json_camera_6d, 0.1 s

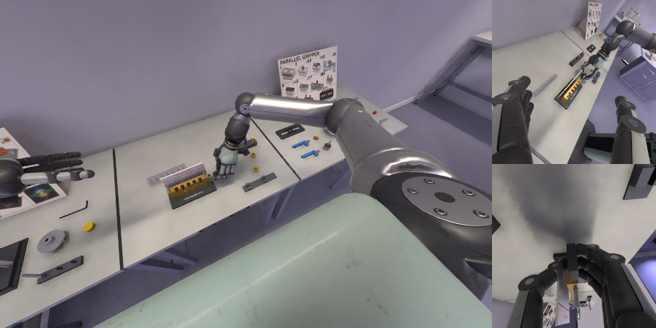R -111 37 703, -36 72 60, 46 69 -55, 8, tips 0 -15 145, 23 10 147, 0 10 147, -23 11 147. L -421 10 414, 62 -17 76, 78 18 -60, 126, tips 0 76 145, 23 -74 147, 0 -74 147, -23 -74 147. Base. Camera 653, 0 -58 -82
{"right": {"position": [-0.111, 0.037, 0.703], "rotation": [0.808, -0.076, 0.584, 0.464, 0.694, -0.550], "gripper": 0.008, "thumb": [0.000, -0.015, 0.145], "index": [0.023, 0.010, 0.147], "middle": [0.000, 0.010, 0.147], "ring": [-0.023, 0.011, 0.147]}, "left": {"position": [-0.421, 0.010, 0.414], "rotation": [0.035, -0.969, -0.246, 0.781, 0.180, -0.598], "gripper": 0.126, "thumb": [0.000, 0.076, 0.145], "index": [0.023, -0.074, 0.147], "middle": [0.000, -0.074, 0.147], "ring": [-0.023, -0.074, 0.147]}, "base": [0.000, 0.000, 0.000]}

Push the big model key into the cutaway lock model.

{"right": {"position": [-0.126, 0.043, 0.698], "rotation": [0.807, -0.074, 0.586, 0.463, 0.695, -0.550], "gripper": 0.000, "thumb": [0.000, 0.014, 0.129], "index": [0.023, -0.005, 0.140], "middle": [0.000, -0.006, 0.139], "ring": [-0.023, -0.007, 0.139]}, "left": {"position": [-0.421, 0.011, 0.414], "rotation": [0.035, -0.969, -0.247, 0.781, 0.180, -0.598], "gripper": 0.126, "thumb": [0.000, 0.076, 0.145], "index": [0.023, -0.074, 0.147], "middle": [0.000, -0.074, 0.147], "ring": [-0.023, -0.074, 0.147]}, "base": [0.000, 0.000, 0.000]}
